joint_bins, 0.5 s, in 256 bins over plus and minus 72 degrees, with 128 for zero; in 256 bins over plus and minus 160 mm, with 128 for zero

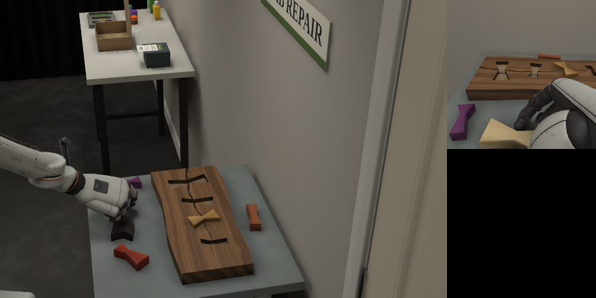R joints -65 -4 136 -84 24 137, 337 470 24, -1 52 -85, 100 2 0, 19, tips 30 37 177, 29 97 178, 8 57 91, -14 54 83, -30 53 77. Torso joints 387. Base. Camera 753 -1006 1090, -7 86 -50, 100 8 1

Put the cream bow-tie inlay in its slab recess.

128 128 128 128 128 128 0 128 147 127 129 111 125 128 128 128 128 128 128 128 128 128 128 128 128 128
